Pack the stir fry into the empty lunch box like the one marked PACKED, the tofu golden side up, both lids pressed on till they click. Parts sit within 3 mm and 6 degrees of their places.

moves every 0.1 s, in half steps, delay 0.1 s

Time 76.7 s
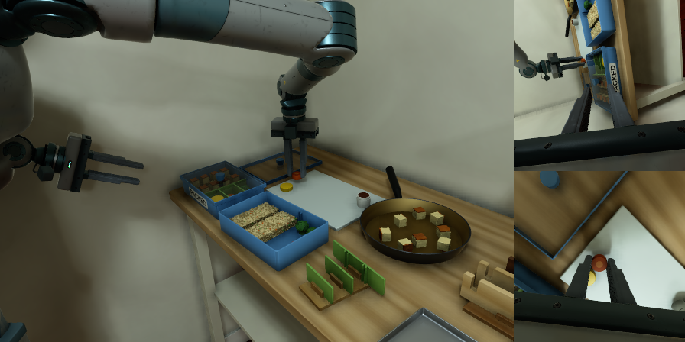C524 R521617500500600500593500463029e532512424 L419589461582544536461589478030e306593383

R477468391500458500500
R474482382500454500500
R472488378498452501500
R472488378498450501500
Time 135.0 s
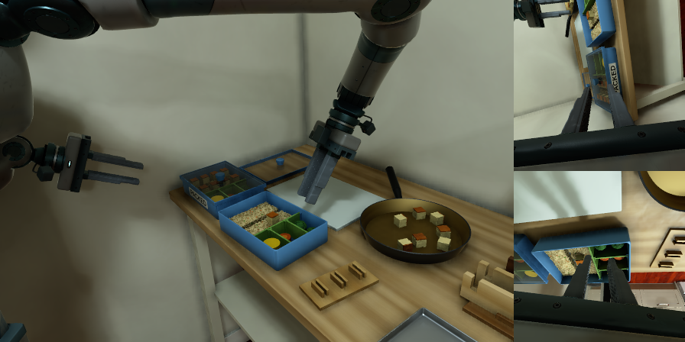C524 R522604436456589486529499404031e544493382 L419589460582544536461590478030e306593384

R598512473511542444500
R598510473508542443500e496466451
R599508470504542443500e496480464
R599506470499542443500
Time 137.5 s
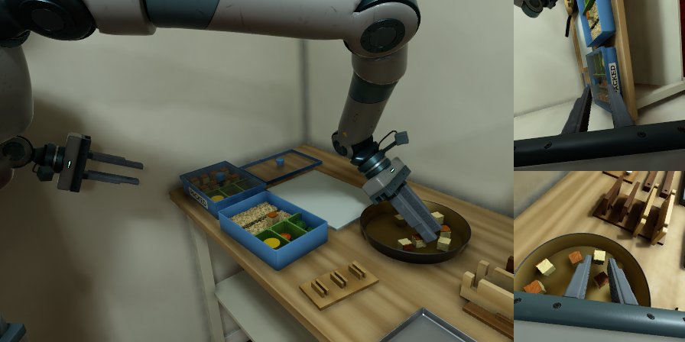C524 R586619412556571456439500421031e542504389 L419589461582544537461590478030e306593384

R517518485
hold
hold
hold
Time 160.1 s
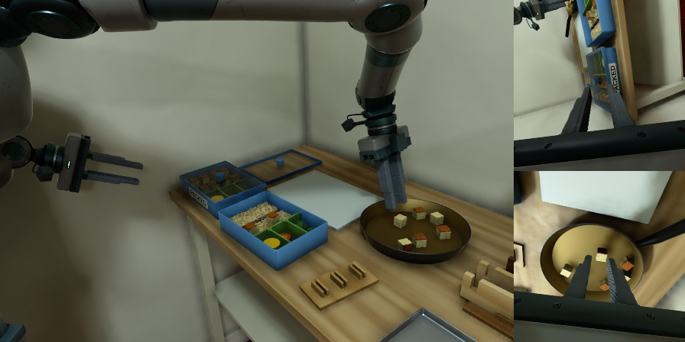C524 R573613437520594472579501561030e543498391 L419589460582544537461590478030e306593384

R487516515452500461500
R490518507470500475500
hold
hold
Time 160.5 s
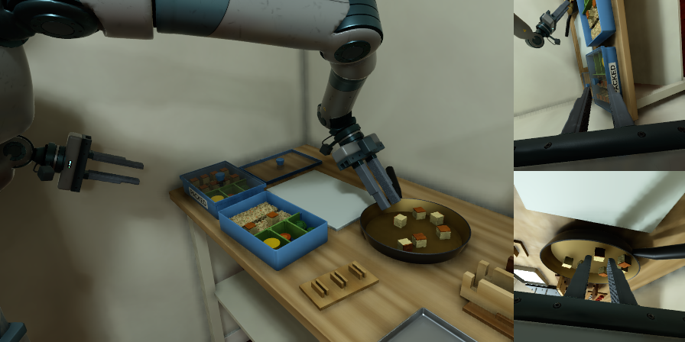C524 R572615441541573446580500561030e537510413 L419589461582545536461589478030e306593384

R496500497
hold
hold
hold
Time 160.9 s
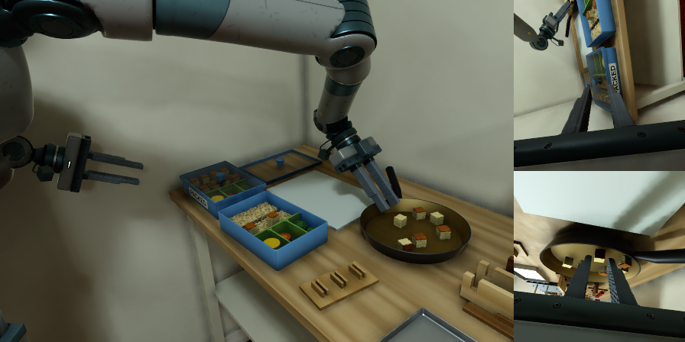C524 R572616441543571444579500561030e536512415 L419589460582544537461590478030e306593383

hold
R506510488500496500500
R513524481500494500500
R518532473500494500500
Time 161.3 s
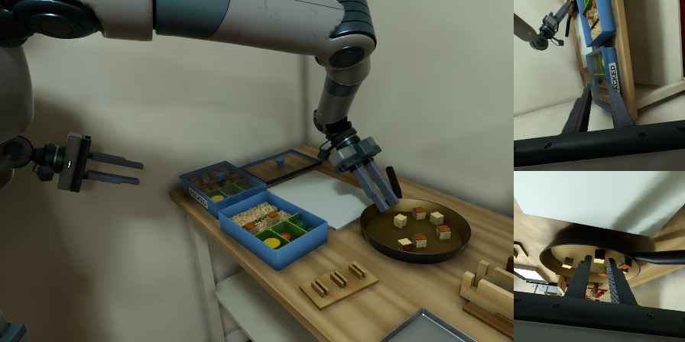C524 R572617440543571445579500561030e536512415 L419589461582544537461589478030e306593383

R518532473
R511520481500498500500
hold
hold
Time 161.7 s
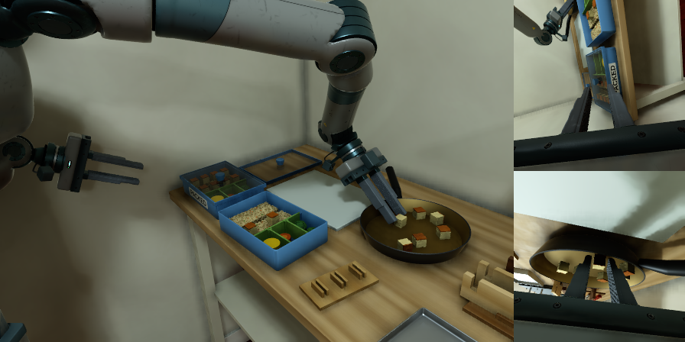C524 R575623436544571445577500563030e535514414 L419589461582544537461589478030e306593383

hold
R499496498500500500497
R499496498500500500496
hold
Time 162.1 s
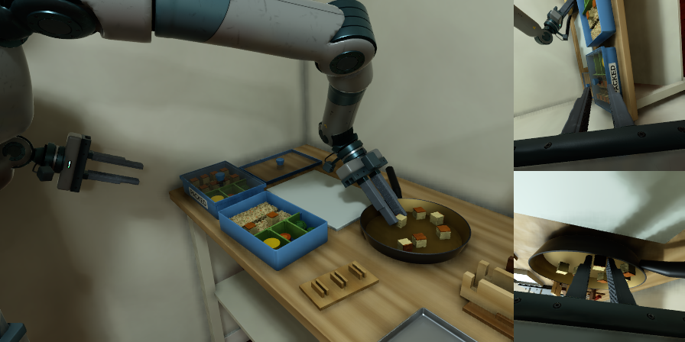C524 R575623436545571445577500563026e535514414 L419589461582544537461590478030e306593384

R497498499500500500497
hold
R497496499500500500497
R499496498
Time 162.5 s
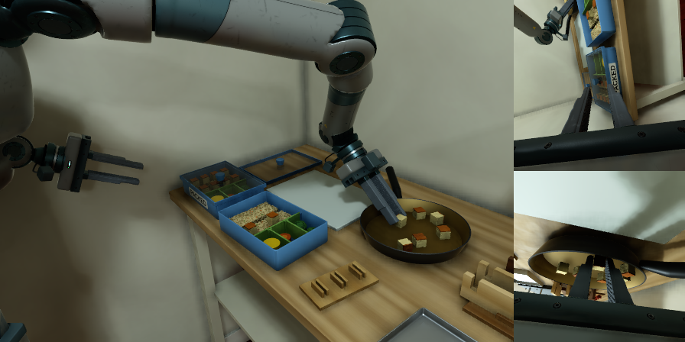C524 R575623436544571445577500563022e535514414 L419589461582544537461589478030e306593384

hold
hold
hold
R496476497
R495452498502498499500
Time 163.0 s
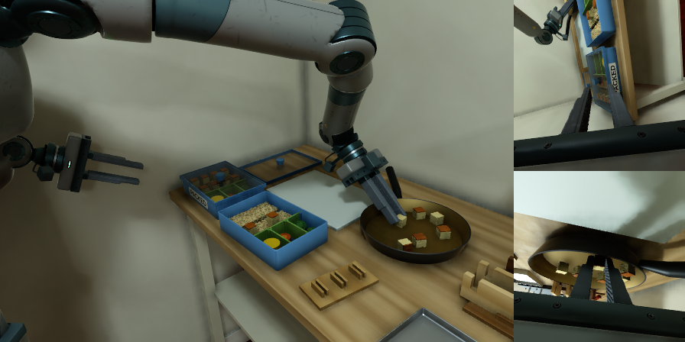C524 R575623436544571445577501563021e535514414 L419589461582544537461589478030e306593383

R485426501506494504500
R469418504511486510500
R444432509518474518500
R420458514525464528500
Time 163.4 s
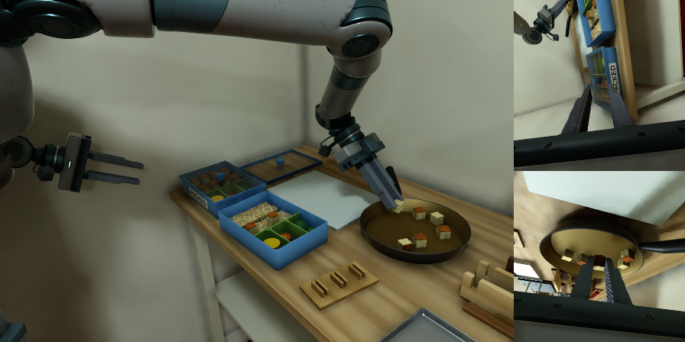C524 R572611437545575451574500568021e539507406 L419589461582544536461590478030e306593383

R404480517528456535500
R396490519530454539500
R391496519527454542500
R389496518523454544500
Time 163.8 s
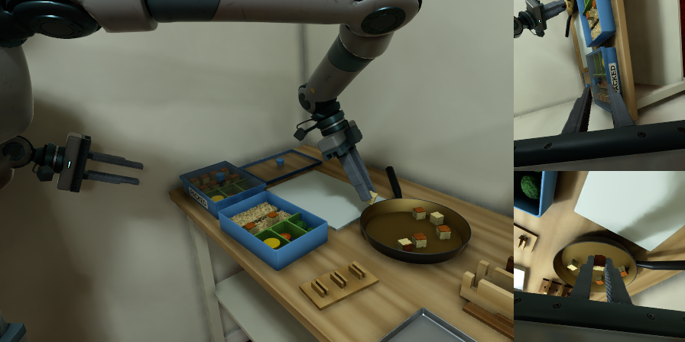C524 R556607440538590476553500585021e543497391 L419589460582544536461590478030e306593384

R388496516520452546500
R385496515516452548500
R386494513513452549500
R385494511509452551500
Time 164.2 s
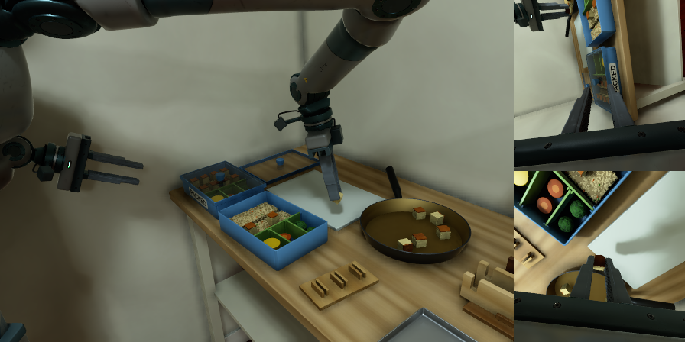C524 R537607443516599495527501596021e544491380 L419589461582544536461590478030e306593384

R384492509507452552500
R384490507503452552500
R385490505500452551500
R385488505496452551500
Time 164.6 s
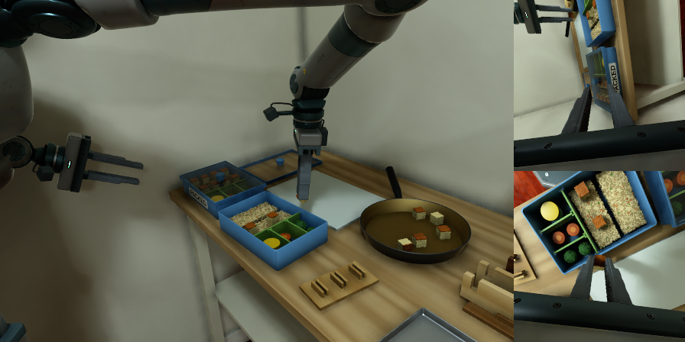C524 R517605445486599499497501600021e544490378 L419589461582544537461590478030e306593384

R387488501491452551500
R386484499489452550500
R388484498483452548500e493538581
R391484495482452546500e486544596
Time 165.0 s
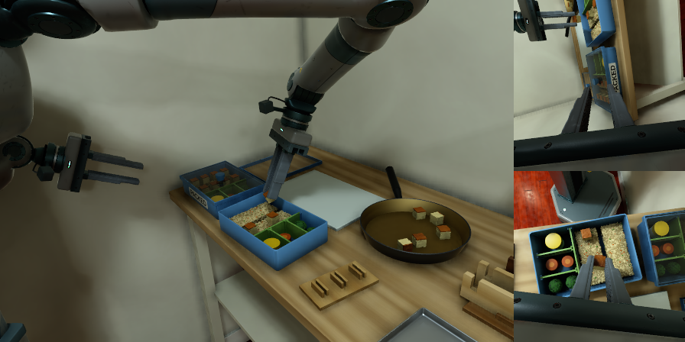C524 R497603445459590485468501595021e544494385 L419589461582544537461589478030e306593384

R398490496479454544500e480548605
R410502492478460537500e474552603
R433522495484470526500
R460536495490482516500
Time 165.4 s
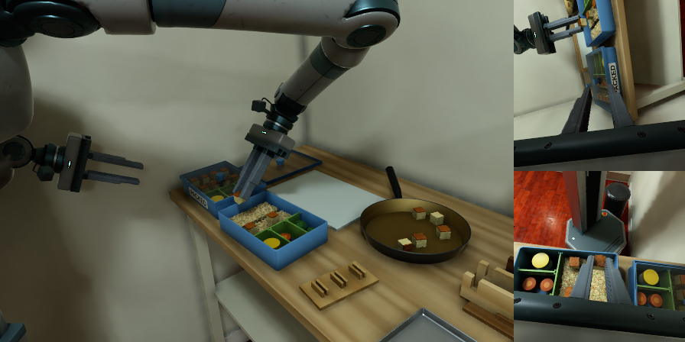C524 R480603445445574462443501582021e541503403 L419589461582545537461589478030e306593384

R482530495
R494516496
hold
hold
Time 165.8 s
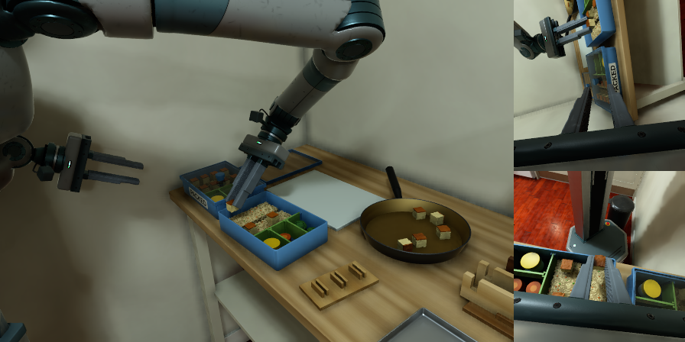C524 R477608444444570456439500579021e538508410 L419589461582544537461589478030e307593383

hold
R497512499
R497526499
R498538496
R497540499
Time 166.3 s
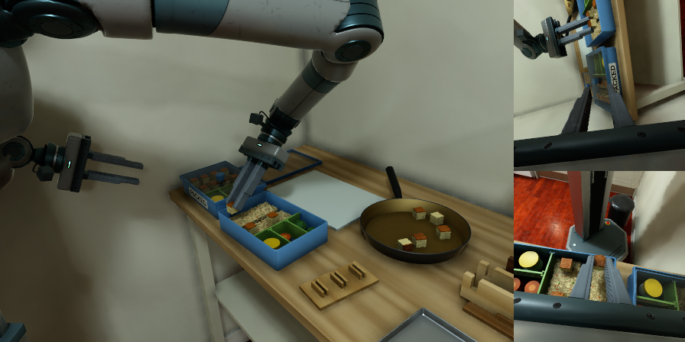C524 R476610444444570457439500579021e537509411 L419589461582544537461589478030e306593384

R497536499
R497530499
R499518498
hold
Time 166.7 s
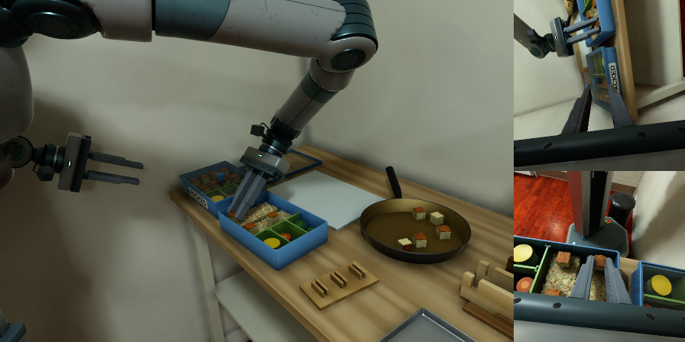C524 R476617444444570457439500579021e536513413 L419589461582544537461589478030e306593384

hold
hold
R499498498499500498508
hold
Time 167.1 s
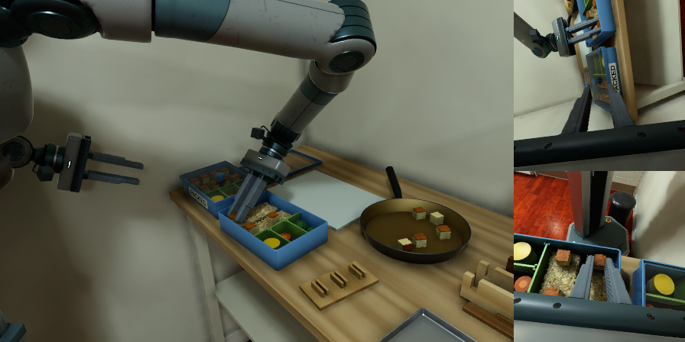C524 R476618444444570457439500579021e535514414 L419589461582544537461589478030e307593384

hold
hold
R496494497
R496476497
R497452499
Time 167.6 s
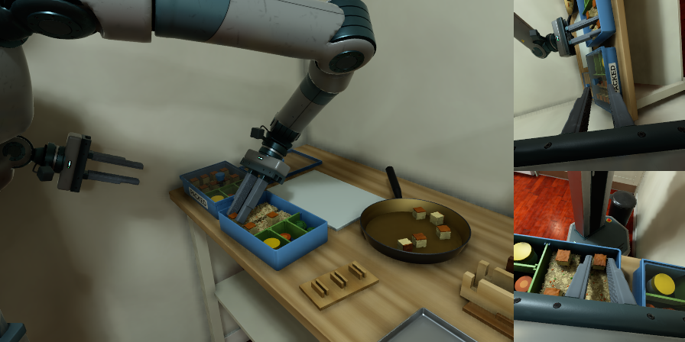C524 R477618444444571456439501579029e535514414 L419589461582544537461589478030e307593384

R499424498
R503406496502502499500
R522400490505504496500
R548408479507506492500
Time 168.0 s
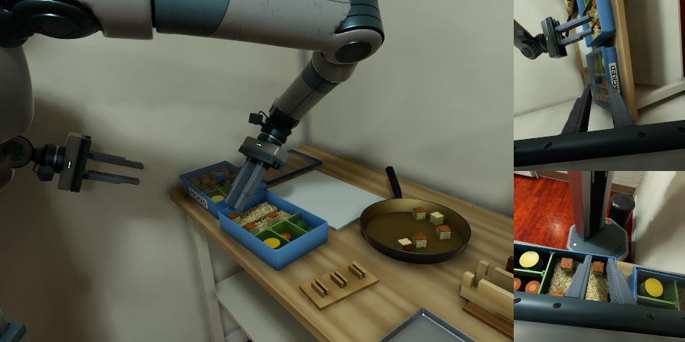C524 R477607444444571457439501579029e538508409 L419589461582544536461590478030e306593384

R583442469512512483500
R611478458514516478500
R628506452516518474500
R636518450517518472500
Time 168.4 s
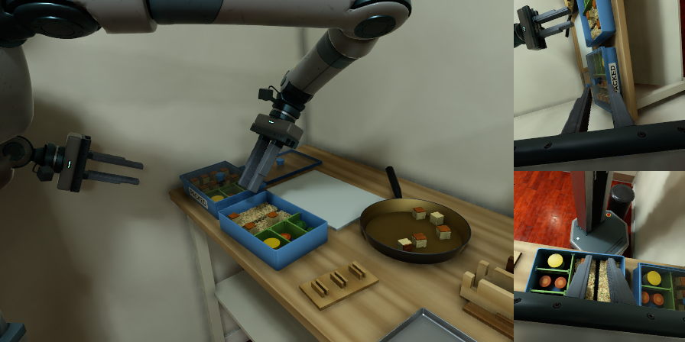C524 R489596440448578465445501583029e543498394 L419589461582544536461590478030e306593384

R636520450517518470500
R638520449517518470500
R638520449516518468500
R639520448516518468500e496466427
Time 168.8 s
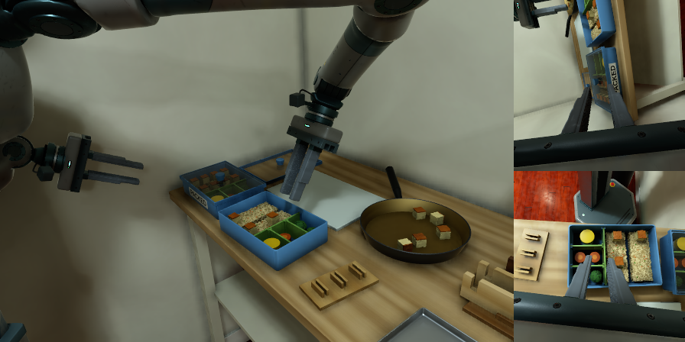C524 R514599431460589479454500589029e544489376 L419589461582544536461590478030e306593384

R639520448513518467500e493472430
R639518448513518467500
R639518448513518467500
R639520447510518466500
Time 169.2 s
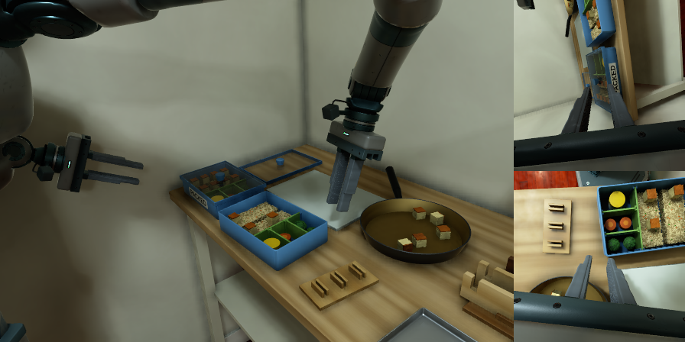C524 R539603422476597491465500594029e543484364 L419589461582544537461590478030e306593384

R632524447509518467500
R620530453508516470500
R587542465507512477500
R552548479
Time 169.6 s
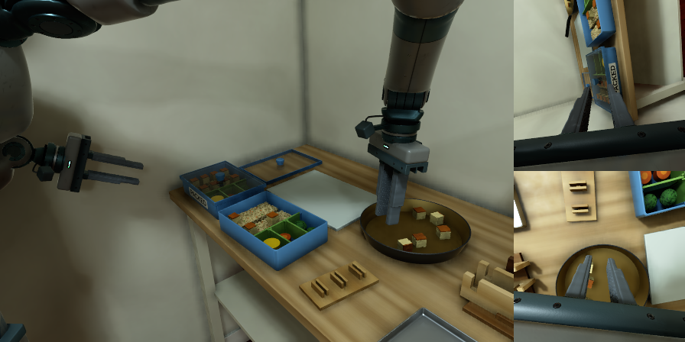C524 R562608413494600498475500597029e542481359 L419589461582544536461589478030e306593384

R522538490501502493500
hold
hold
hold
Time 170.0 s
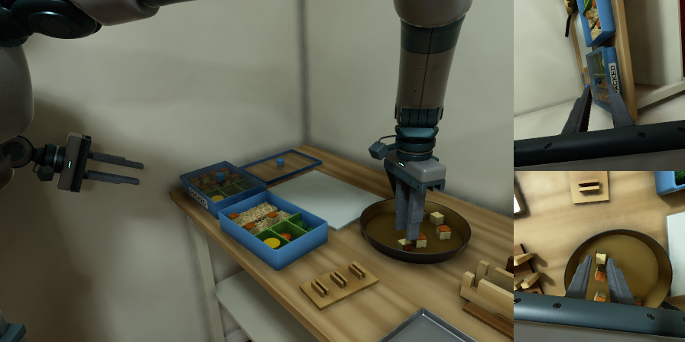C524 R570615411500600500478500598029e542483362 L419589461582545536461589478030e306593384

hold
hold
hold
R498516501500496500500
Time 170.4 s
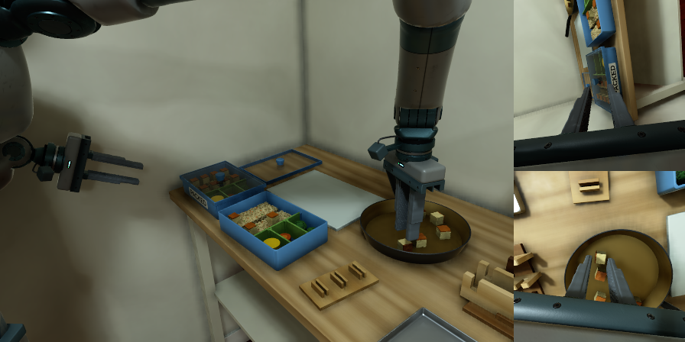C524 R570615411500600500478500598029e542483362 L419589461582544537461589478030e306593384

R498536501500494500500
R498548501500494500500
R497546499
R497530499
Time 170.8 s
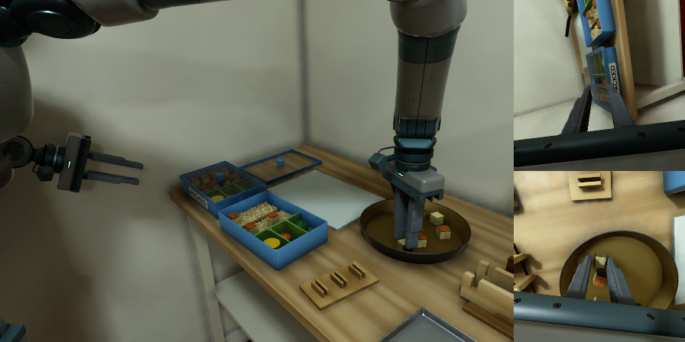C524 R570621411500600500475500597029e543485366 L419589461582544537461589478030e306593384

hold
hold
hold
R497496499500500500497
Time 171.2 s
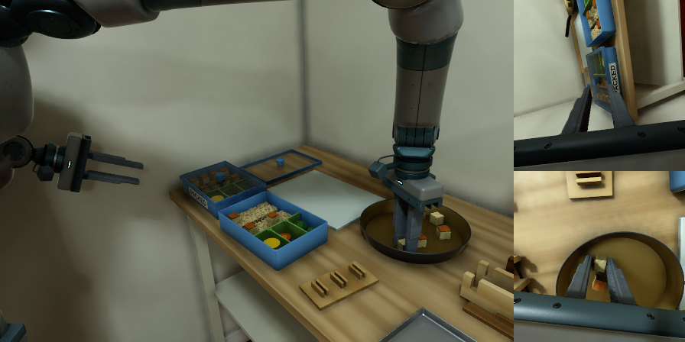C524 R569624411500600500475500597029e543487369 L419589461582544537461590478030e306593384

R499498498500500500496
hold
R497498499502500499497
hold
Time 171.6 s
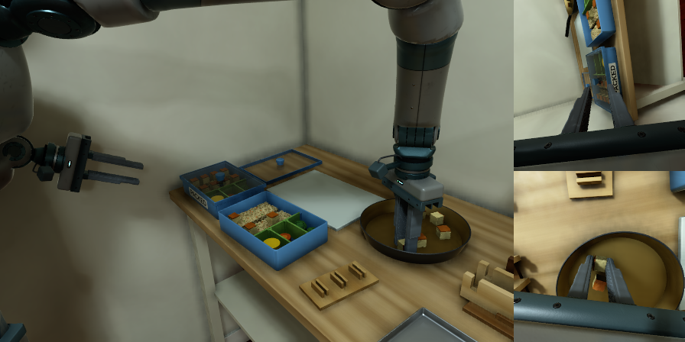C524 R570624411500600500475500597022e543487369 L419589461582544536461589478030e306593384

hold
hold
hold
R497476504500498500500
R496456515500496500500
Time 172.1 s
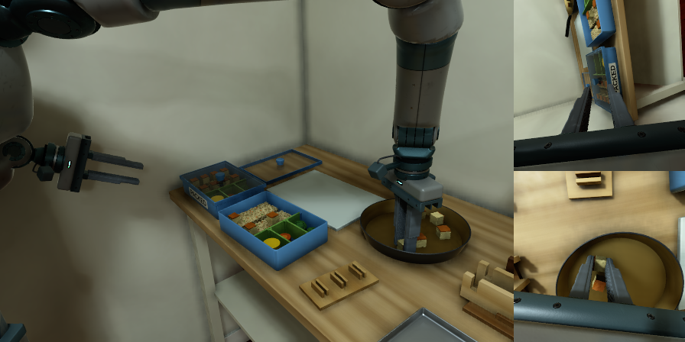C524 R569624411500600500475500597022e543487369 L419589461582544537461589478030e306593384

R494448552500488500500
R487456593500480500500
R486466627500474500500
R484474643500472500500
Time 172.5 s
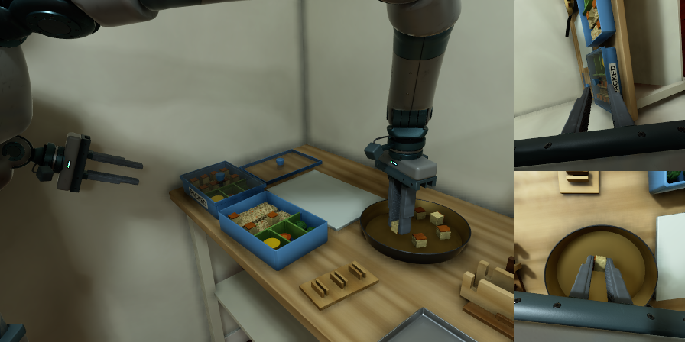C524 R568616422500600501467499594022e543486368 L419589460582544537461590478030e306593384

R484478647500470500500
R484480646500470500500
R484486641502470499500e496538597
R483496630502474499500
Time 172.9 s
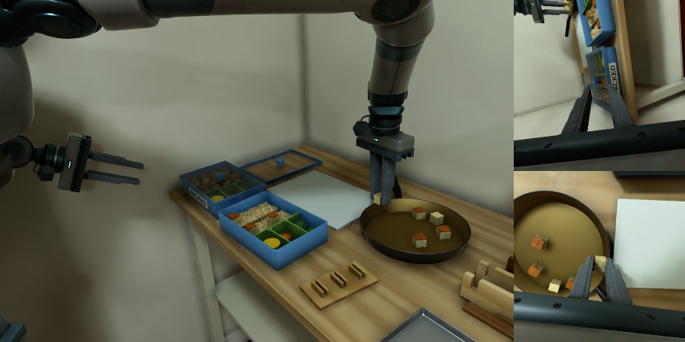C524 R566613448499600500450500587022e544493382 L419589461582545537461589478030e306593384

R488518604501480497500
R491542569499486498500
R496554533
R497548512502496499500
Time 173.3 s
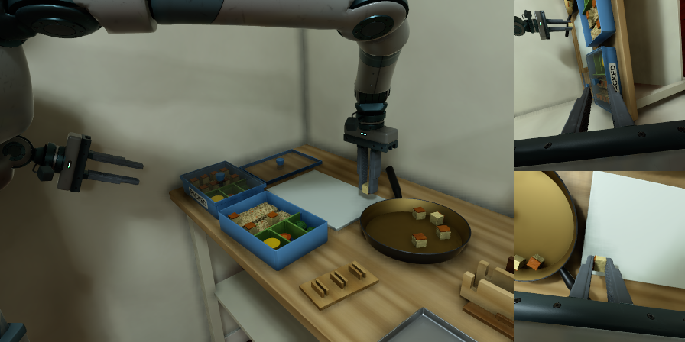C524 R564618465500600500440500580022e542499398 L419589461582545537461589478030e306593384

R498530501
hold
hold
hold
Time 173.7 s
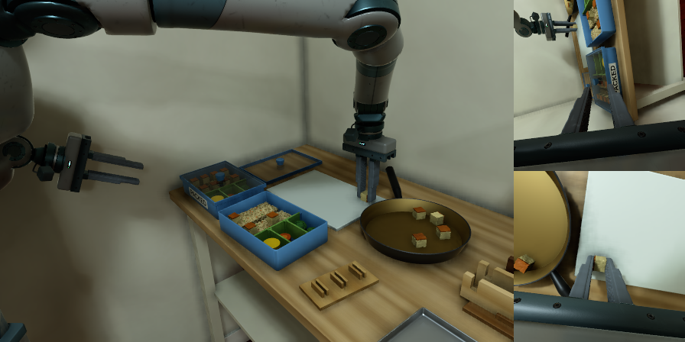C524 R564623466500600500440500580022e541503403 L419589460582544537461590478030e306593383

hold
R499498498500500500508
hold
hold
hold
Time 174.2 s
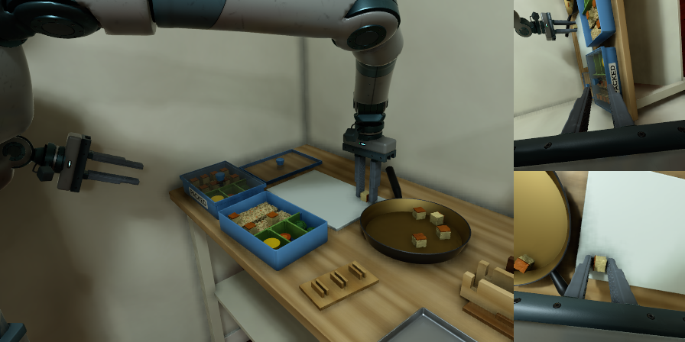C524 R564623466500600500440500580030e540503403 L419589461582544537461589478030e306593383

R496484497
R496464497
R498438496500504500500
R498418496499508503500
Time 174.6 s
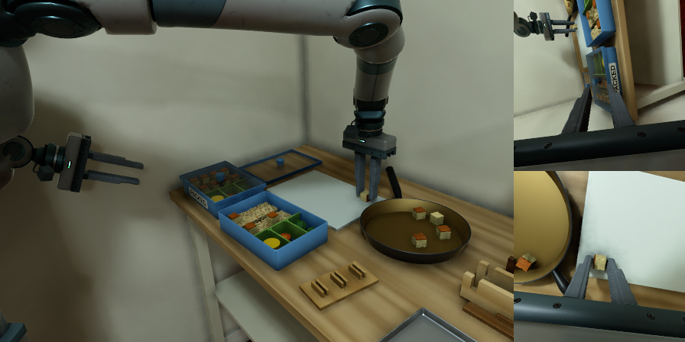C524 R564620466500600500440500580030e541502402 L419589461582544536461589478030e306593384

R499418494495522509500
R498438487489540519500
R498468483484560527500
R498494483485572534500
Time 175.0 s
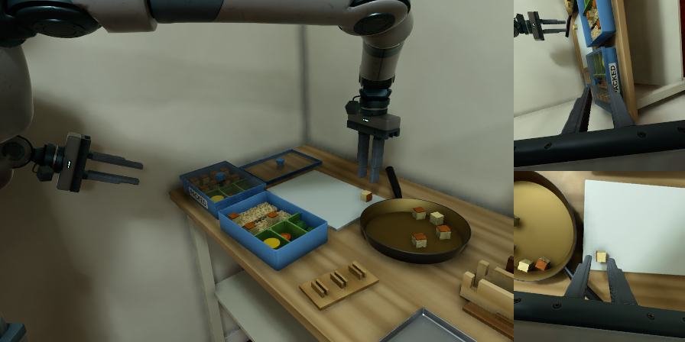C524 R564608465493600497454499589030e542498397 L419589460582544537461590478030e306593383

R498510483490576538500
R499516485495578540500
R500514487499578540500
R502514490503578539500
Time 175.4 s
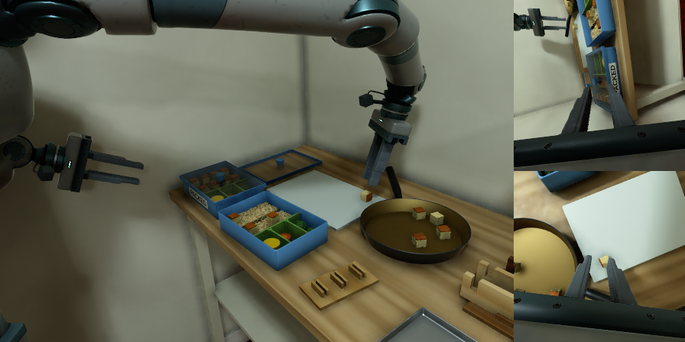C524 R565610462468595500499500600030e541502403 L419589461582544536461589478030e306593384

R502514495509578538500e492540497
R503514496513578536500
R507512497518578533500
R512510497522578532500
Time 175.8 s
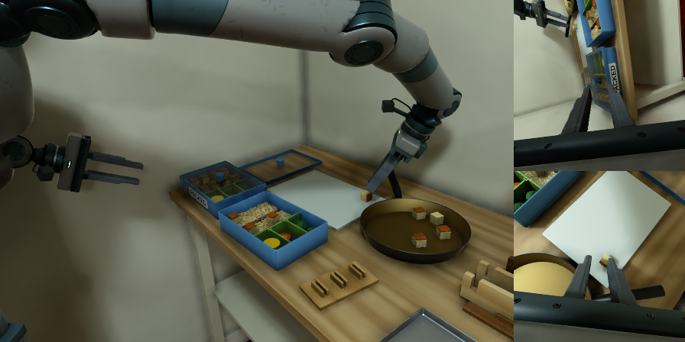C524 R565613461453585524545500589030e540509402 L419589461582544536461589478030e306593383

R513508498522570527500
R511506499521556521500
R508502498515536513500
hold
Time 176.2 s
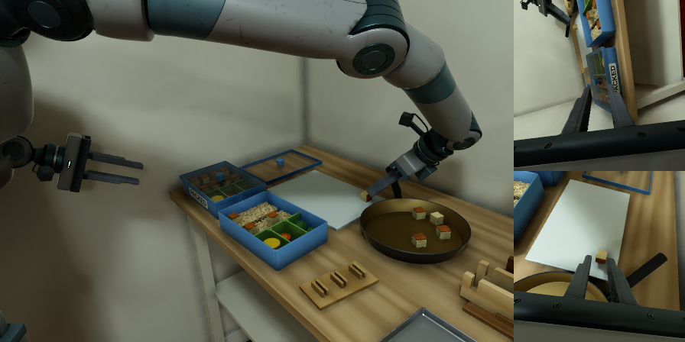C524 R568615461456573553577500564030e540512393 L419589460582544536461590478030e306593384

R498496501504508503500
hold
hold
hold
